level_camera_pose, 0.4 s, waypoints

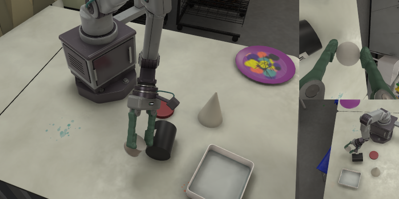R -27 653 443, -11 74 -67, -65 -56 -51, 49. Camera 782, 0 74 67, 100 0 0
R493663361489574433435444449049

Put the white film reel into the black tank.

R504661376486573433498432427039
